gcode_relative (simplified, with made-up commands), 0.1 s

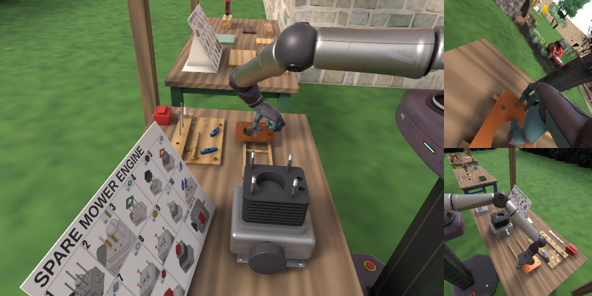R 401 -375 33, 0 4 -100, -100 2 0, 25, tips 16 19 107, 16 75 107, 6 44 69, -10 41 61, -21 40 55. Base. Camera 530 558 628, 3 -81 -59, -100 -6 3

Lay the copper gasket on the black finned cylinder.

G91 G1 X0.2 Y-0.1 Z0.3 A0.0 B0.0 C0.0 S10.8
